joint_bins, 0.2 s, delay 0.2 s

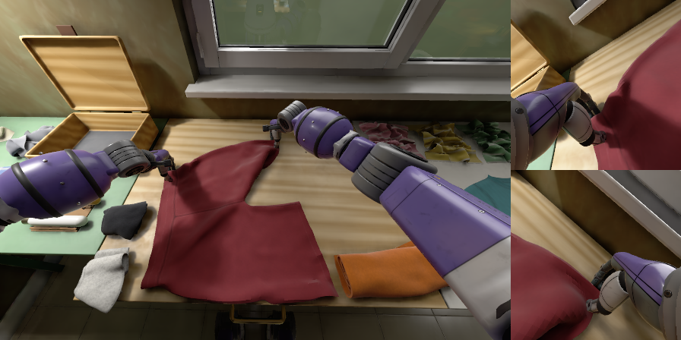R joints 88 14 -69 49 42 -49 32, 696 -82 796, 0 0 -100, 99 15 -1, 29, tips 16 24 124, 21 69 125, 4 69 125, -13 70 121. L joints 72 62 -69 101 34 -55 63, 530 309 796, -2 -1 -100, -98 -19 2, 33, tips 15 -22 124, 21 -70 125, 4 -70 125, -13 -70 121. Torso joints 423. Base. Head 0 53. Camera 163 0 1297, 61 0 -79, 0 -100 0

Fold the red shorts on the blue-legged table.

127 130 128 132 127 127 130 40 129 130 128 128 125 128 128 126 128 128 126 128 127 129 128 130 127 128 129 56 128 126 128 128 130 128 128 130 128 128 130 128 128 128 128 128 128 128
